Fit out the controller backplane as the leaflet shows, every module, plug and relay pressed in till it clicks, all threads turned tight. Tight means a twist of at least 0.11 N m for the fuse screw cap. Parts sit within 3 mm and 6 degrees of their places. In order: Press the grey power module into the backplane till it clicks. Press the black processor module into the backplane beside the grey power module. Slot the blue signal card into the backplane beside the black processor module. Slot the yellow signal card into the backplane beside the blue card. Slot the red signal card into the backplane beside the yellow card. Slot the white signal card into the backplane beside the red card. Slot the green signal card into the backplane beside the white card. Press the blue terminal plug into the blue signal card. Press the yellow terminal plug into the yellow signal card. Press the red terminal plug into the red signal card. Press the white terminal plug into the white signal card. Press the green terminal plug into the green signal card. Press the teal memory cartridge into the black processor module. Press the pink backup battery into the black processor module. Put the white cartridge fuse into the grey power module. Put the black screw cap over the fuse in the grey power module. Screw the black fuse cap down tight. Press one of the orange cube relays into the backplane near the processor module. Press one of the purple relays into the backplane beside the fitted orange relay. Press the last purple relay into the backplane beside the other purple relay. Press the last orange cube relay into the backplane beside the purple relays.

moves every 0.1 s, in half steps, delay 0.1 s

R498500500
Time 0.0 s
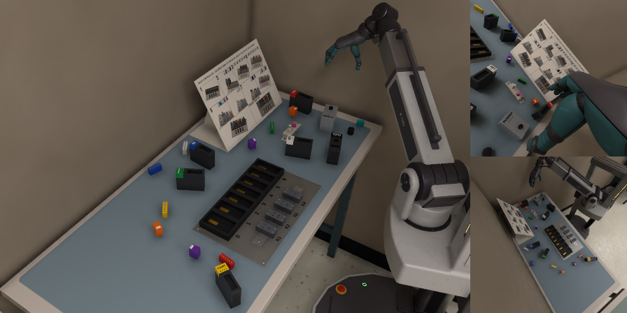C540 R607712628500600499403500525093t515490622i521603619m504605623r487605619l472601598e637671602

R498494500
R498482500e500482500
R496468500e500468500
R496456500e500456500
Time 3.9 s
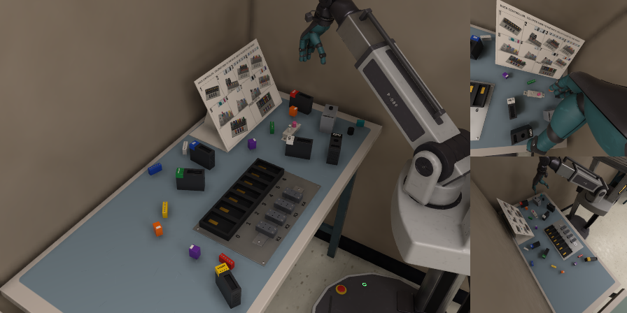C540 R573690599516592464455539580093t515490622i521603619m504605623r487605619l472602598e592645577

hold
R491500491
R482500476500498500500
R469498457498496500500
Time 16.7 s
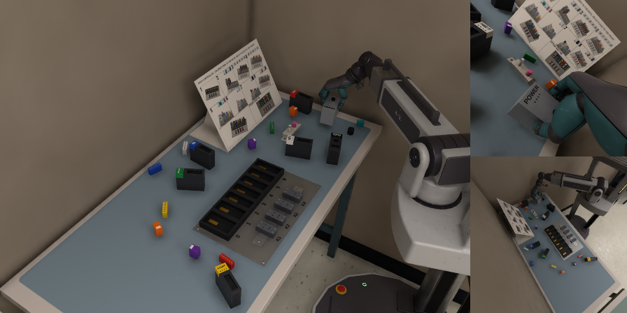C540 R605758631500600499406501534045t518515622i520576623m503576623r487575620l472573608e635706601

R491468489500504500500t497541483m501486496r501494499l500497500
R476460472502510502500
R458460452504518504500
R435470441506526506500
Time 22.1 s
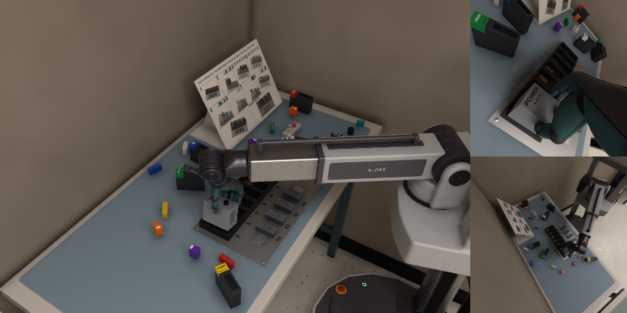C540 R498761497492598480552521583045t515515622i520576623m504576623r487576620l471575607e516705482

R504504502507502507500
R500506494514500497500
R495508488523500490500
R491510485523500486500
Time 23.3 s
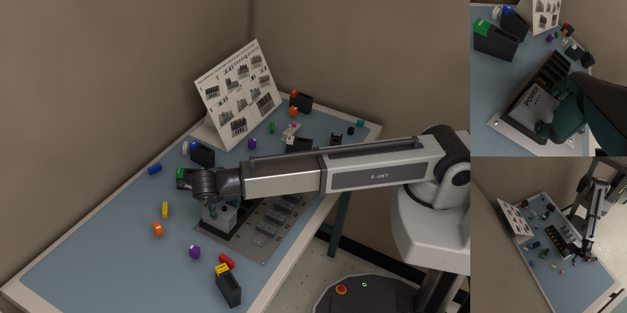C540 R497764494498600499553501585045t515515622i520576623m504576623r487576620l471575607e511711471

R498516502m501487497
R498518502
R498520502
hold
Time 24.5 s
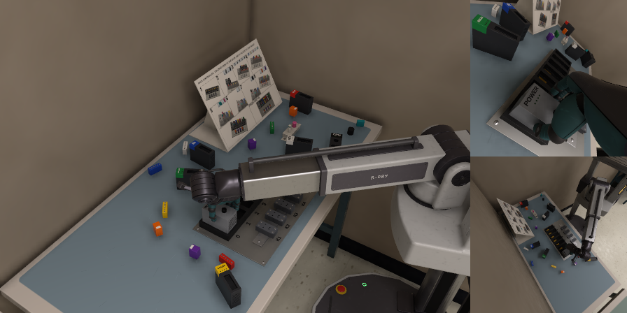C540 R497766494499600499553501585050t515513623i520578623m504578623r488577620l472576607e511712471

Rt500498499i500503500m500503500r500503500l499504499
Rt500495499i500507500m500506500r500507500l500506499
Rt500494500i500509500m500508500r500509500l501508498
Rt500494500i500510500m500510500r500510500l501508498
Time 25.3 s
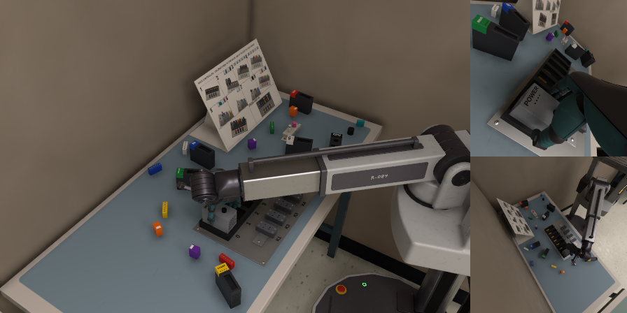C540 R497766494499600499553501585074t515504622i521592622m504592623r488592620l472591604e511712471

R500462502
R500438502m500499500
R500430504
R500440504
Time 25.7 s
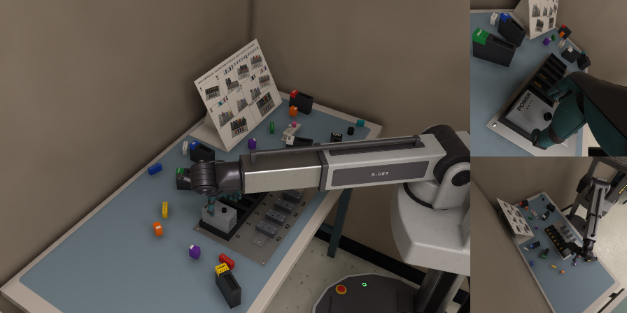C540 R497755494498600499553502585072t515504622i521591622m504592623r488592620l472592603e511705471

R500462502
R500482502
hold
hold
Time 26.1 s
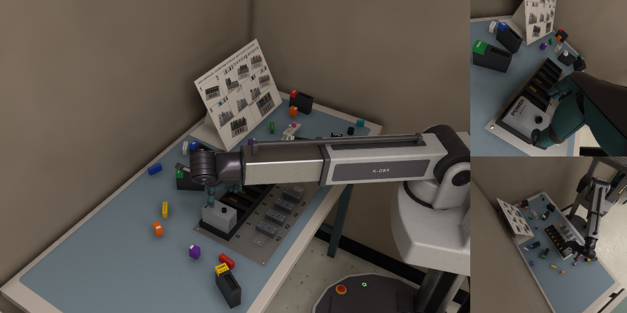C540 R497748494499600499553501585072t515504622i521591622m504591623r488592620l472592603e511697471

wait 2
Rt500499501i500502500
Rt500491501i500512496m500506498r500502499
Rt499476497i500522491m500515495r500512497l499506497
Rt499466488i501533481m500531486r500522492l498514492
Rt499469483i501527480m500530485r500532485l497525482
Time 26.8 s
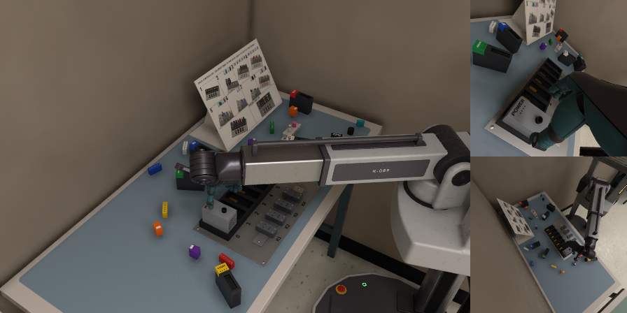C540 R497748494499600499553501585090t515494623i521602619m504597621r487595619l472593603e511697471

Rt500481485m500525485r500529483l498523480
Rt501493492i500507492
Rt501498496r500509493
Rt501499499l499504494
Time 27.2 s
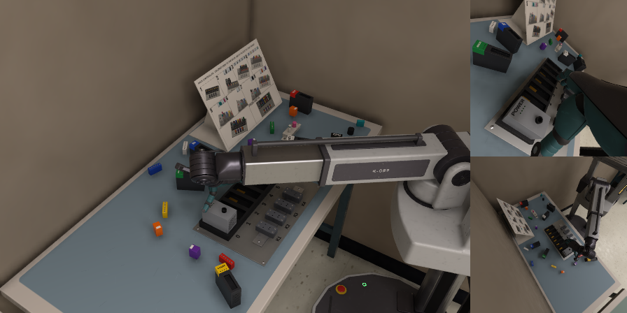C540 R497748494499600499553501585093t514464606i522629600m504630605r487629602l469620583e511697471

B499502500
B496508500
B491518500
B486527500
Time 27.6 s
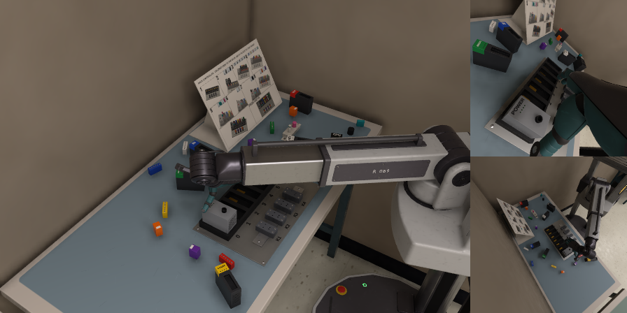C540 R497748493499600499553502585093t515463605i521630599m504632603r487632599l468624577e511697470

B482533500
B479538499
B478540499
B479540500
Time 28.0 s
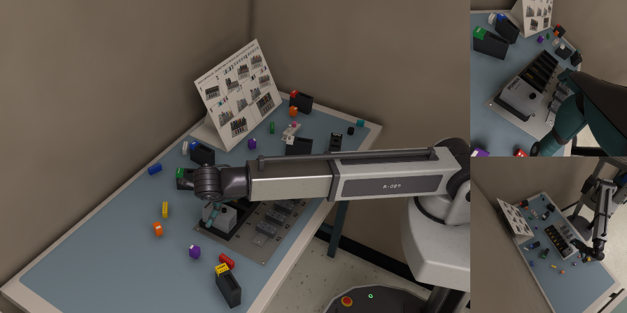C540 R501748477499600499553501585093t515463605i521630599m504632603r487632599l468624577e515697454

B481537500
B484532500
B488523500
B492514500
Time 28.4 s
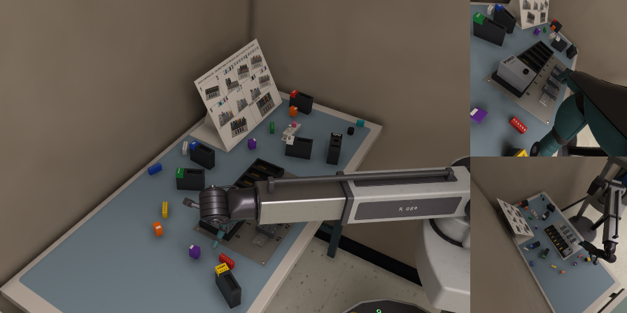C540 R505748459499600500553501585093t515463605i521630599m504632603r487632599l468624577e519697437

hold
hold
hold
hold
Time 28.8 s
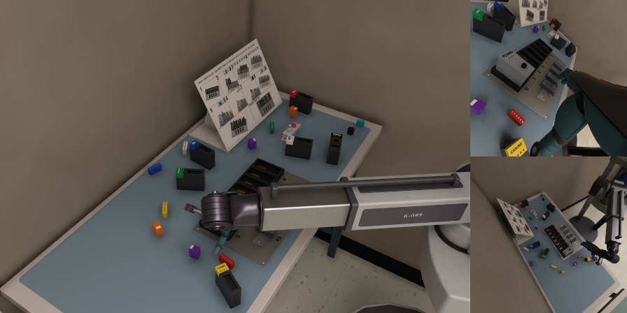C540 R506748456499600499553501585093t515463605i521630599m504632603r487632599l468624577e520697433

R509500513t500501500i500499501m500499501r500499501l500499502
R520502530500498500500t500504502i500496504m500496504r500495504l501496505
R536504549500496500500t500508505i500492507m500492507r500492507l502494508
R551504566500496500500t500508508i500490509m500490509r500490509l503492509
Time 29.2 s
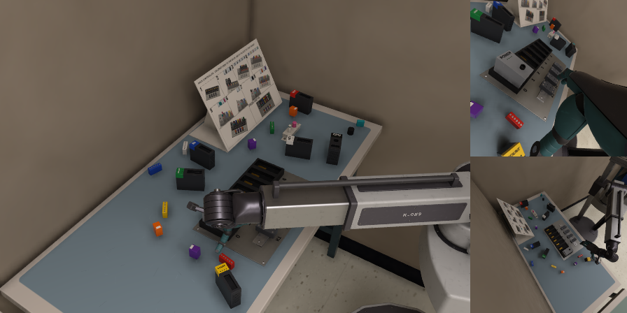C540 R508748459498600499553501585093t515464606i521629600m504630604r487631601l469622579e522697436

R563506585500494500500t500511508i500489509m500489509r500489509l502492509
R571506596502494498500t500512507i500489508m500489508r500489509l501491508
R574506600502494498500t500511506i500495504m500495504r500495504l501496504
R574508600502494500500i500495503m500495503r500495503l500497503
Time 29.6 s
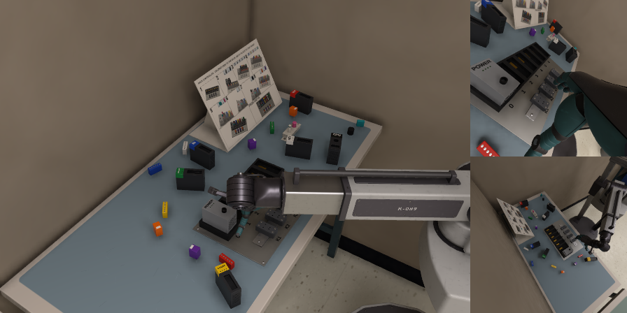C540 R521750476499600499549501587093t515476615i521616611m504618615r487618612l471613590e537699450

R576508602502494500500t500503503i500499500m500499500r500497502l500497502
R574508600502494498500t500506502i500493503m500495501
R574508600502492498500t500493495i500498501m500498501
R572506600502494498500t500496497i500499502r500499500
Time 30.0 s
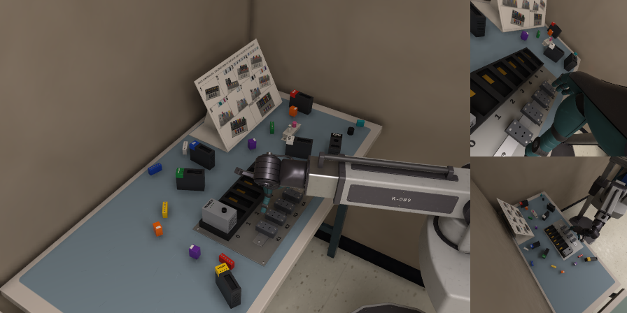C540 R538751498499600499545501589093t515485620i521612613m504613617r488613615l472608593e554700467

R568506604502494498500t500499499i500502500m500502500
R563508609502494498500t500515504i500496501m500498500
R557508611502494500500t500500499i500499500m500500501
R553508613504494500500t500498499m500500501
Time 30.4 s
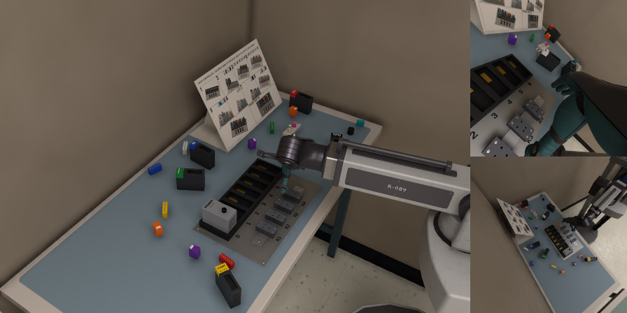C540 R554753521500600499540501592093t515485619i521610615m504612618r488612615l471608594e569701485

R555506611504494498500i500502499
R559506609502494498500
R566506606502494498500i500501500
R570506600504494498500
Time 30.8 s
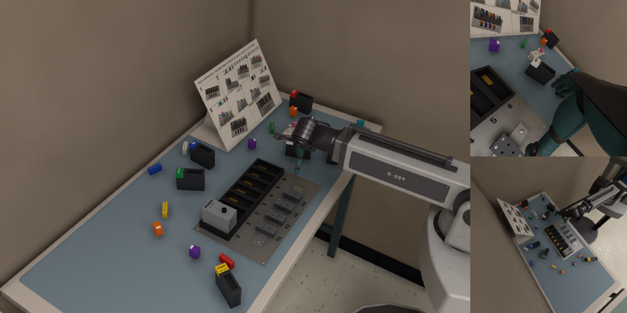C540 R567754545500600499535501594093t515483618i521610615m504612619r488612615l471608594e581703504

R579508597504494500500
R583508593502494500500
R585508585502494498500
R584506577502494498500
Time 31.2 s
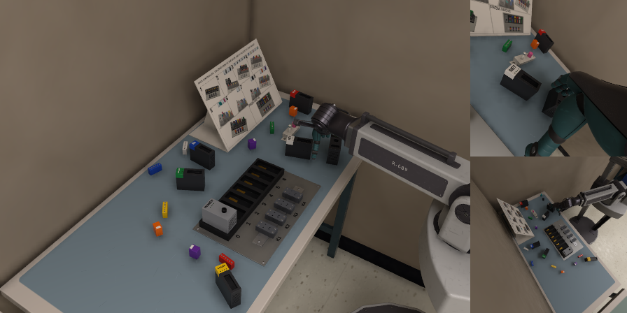C540 R584756566500600499530501595093t515483618i521611615m504612619r488612615l471608594e595704520

R571504564502496498500
R554504550502496498500
R535504535
R522502524
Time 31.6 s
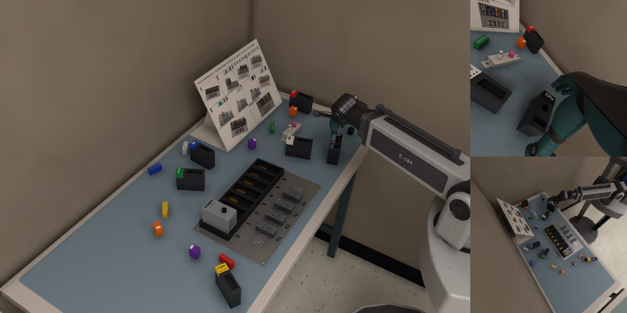C540 R600757580500600499526501596093t515483618i521611615m504612619r488612615l471608594e609705531

R511500513502500500500
hold
hold
hold
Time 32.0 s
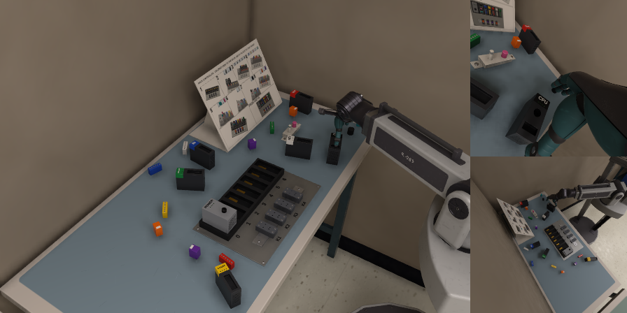C540 R603757583500600500526500597093t515483618i521611615m504612619r488612615l471608594e611705533

hold
hold
R496502498
R494502498
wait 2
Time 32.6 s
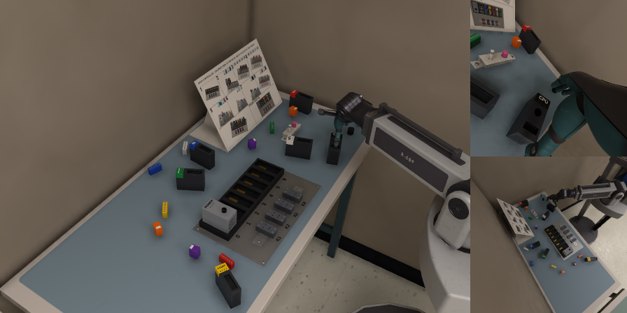C540 R603757583500600500526500597093t515483618i521611615m504612619r488612615l471608594e611705533

hold
R500516500
R500534502498498498500t500502501i500498501m500497501r500499501l500498502
R500546502t500505503i500495503m500494503r500496502l500495504
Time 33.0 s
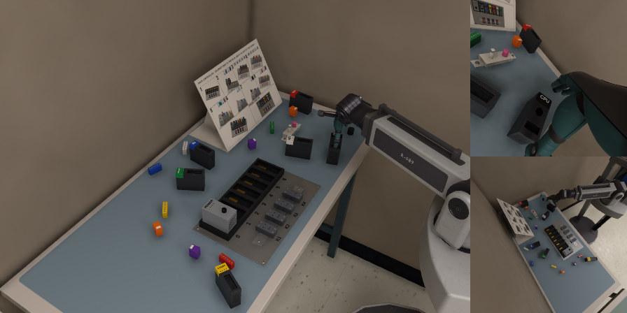C540 R603760583500600500526500597093t515483618i521611615m504612619r488612615l471608594e611707533

R500548500i500495503r500496503
R498538500i500495503m500495503r500495503l500496503
R498524500i500495502m500495501r500496502l500497502
R498512500t500503501i500495502m500495501r500493501l500497502
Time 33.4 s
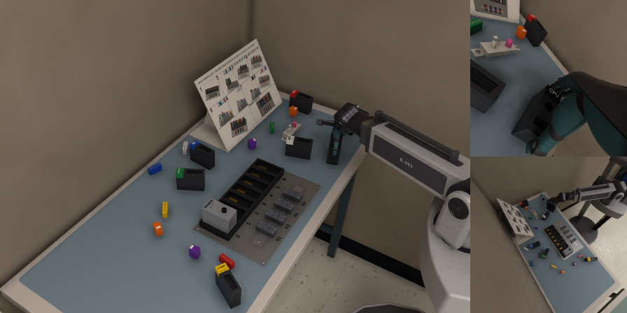C540 R603769583501600499525500597093t515488621i521606618m504606623r488608619l472602598e611714534

Rt500503501i500499500m500495500l500497502
Rt500504501m500495500r500495500
Rt500499500m500495500r500495500l500497502
Rt500498499m500495500r500494500l500497502
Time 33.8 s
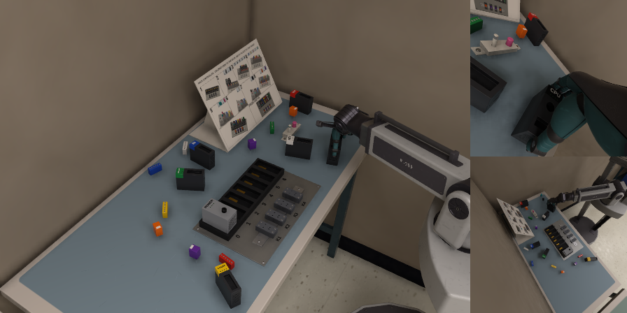C540 R603770583501600500525500597093t515490622i521605618m504600623r488601619l472599600e611715534

Rt500499500m500499500r500498500
Rt500517503i500493502m500496501
Rt501535503i499485504m500491501
Rt502548498i499479504m500486500
Rt502545498m500485500
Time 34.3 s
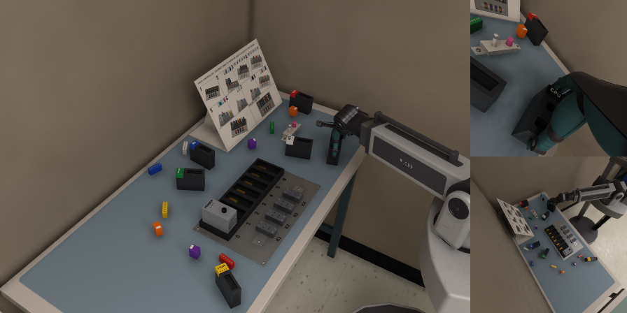C540 R603770583501600499525500597093t515492622i521603619m504598623r488597619l472596601e611715534

R498496502t502545498i500478504m500484500r500499500
R498492502l500499500
R498484500
R498474500
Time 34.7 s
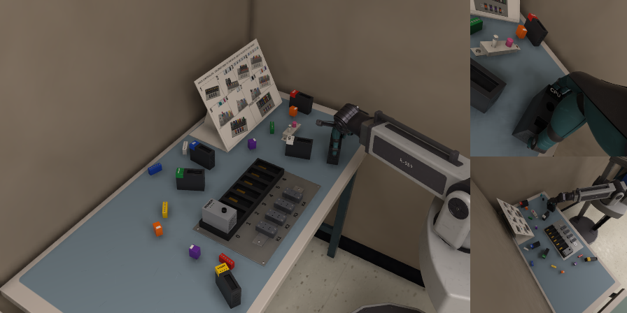C540 R603769583501600499525500597092t515493623i521602619m504598623r488597619l472596601e611715534

R498466500
R498460500
R498464500
R498474500
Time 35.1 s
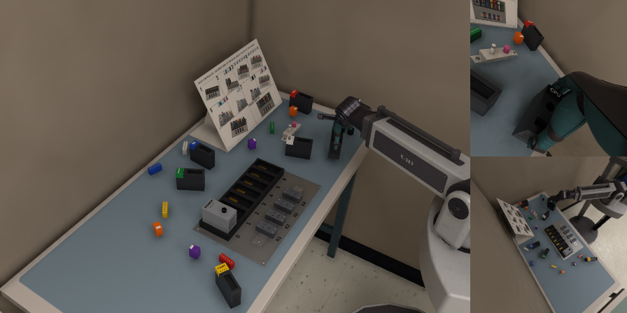C540 R603761583501600500525500597092t515493623i521602619m504598623r488597619l472595601e611709533

R498484500
hold
hold
hold
R496486500
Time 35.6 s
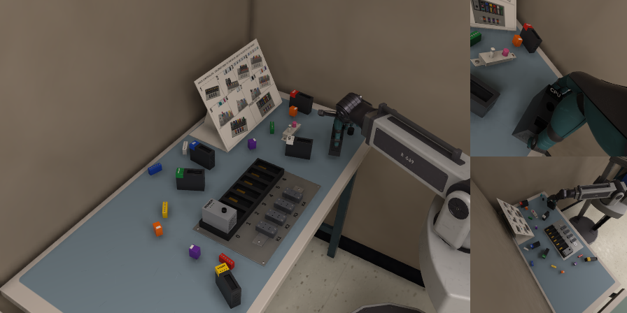C540 R603758583501600499525500597092t515493623i521602619m504598623r488597619l472595601e611706533

R492472495500498500500
R481454486500494500500
R464446477498488502500
R437452465496478502500
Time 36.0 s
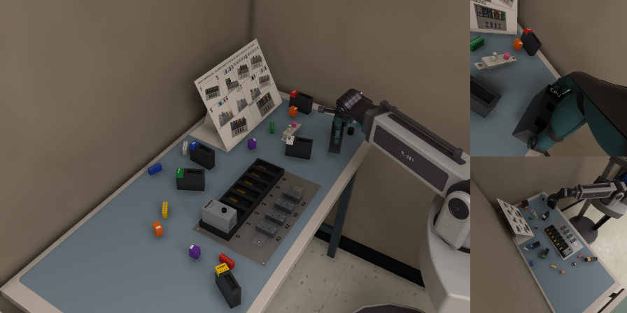C540 R601753582501600499523500597092t515493623i521602619m504598623r488597619l472595601e610702532

R415466455494472502500
R406482448494468502500
R404494444496466504500
R405502438496466506500
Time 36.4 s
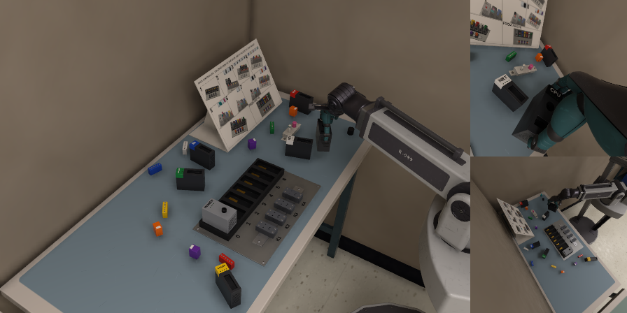C540 R585745572500600496504504600092t515493623i521602619m504598623r488597619l472595601e602695526

R407506434494468506500
R409510435494468506500
R411510433494468506500
R416510427494466506500
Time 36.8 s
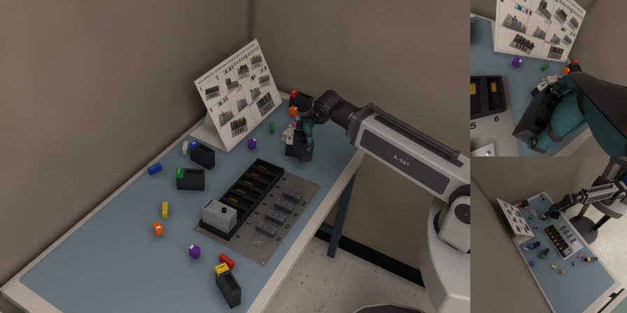C540 R565746558499600492479507598092t515493623i522602619m504598623r488597619l472595601e592695517

R420510425494466506500
R418510425495466508500
R418510427495468508500
R413510431493468507500
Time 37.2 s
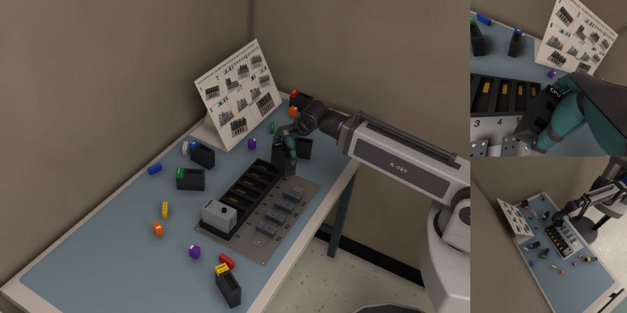C540 R547748541498599488455509589092t515493623i522602619m504598623r488597619l472595601e584697508

R411510435493466507500
R409510437495466508500t502544498i498478504m501483500
R411510437495468510500
R418508441493470509500
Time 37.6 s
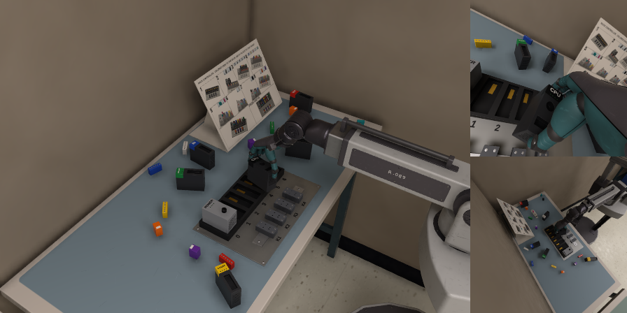C540 R528751526497599485434509574092t515493623i521603619m504598623r488597619l472595601e572699502

R426508446495474508500
R435510455496478506500
R447512462496480506500
R460518473498486506500
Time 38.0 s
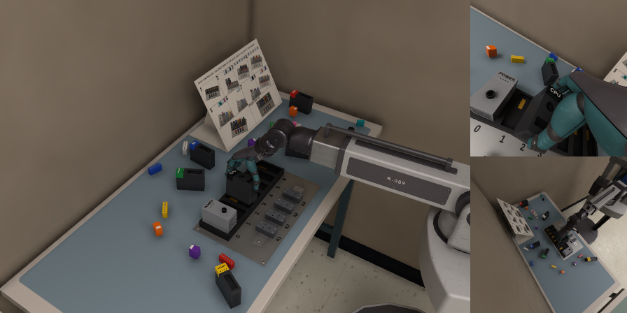C540 R512753514496598481420508559092t515493623i521603619m504598623r488597619l472595601e561701499

R471522482498490504500
R483520491
R492516495500498502500
R498508500
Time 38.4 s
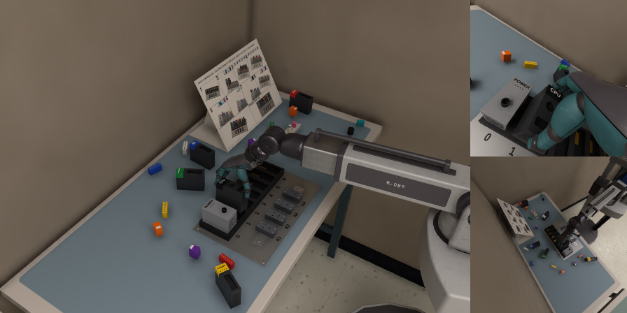C540 R506757509495598479415507552092t515493623i521603619m504598623r488597619l472595601e556705497

R500502502
hold
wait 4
R502498502
hold
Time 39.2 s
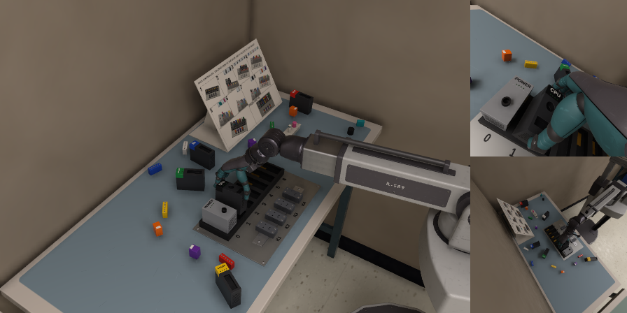C540 R505758509494598479415506552092t515493623i521603619m504598623r488597619l472595601e556706497

hold
hold
R498508502498500500500
R500516504
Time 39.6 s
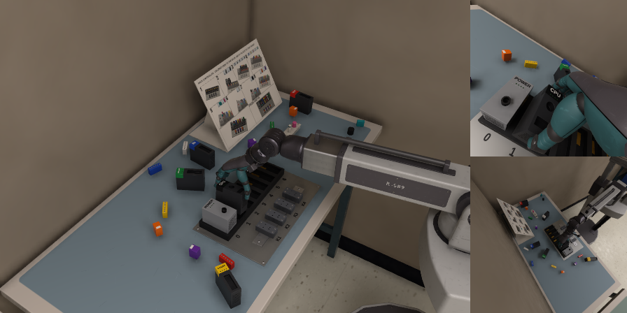C540 R506758509494598479415506552092t515493623i521603619m504598623r488597619l472595601e557706497

R500516504498500500500
R500514504
R497508510t501543498i500478504
R499502514502500502500
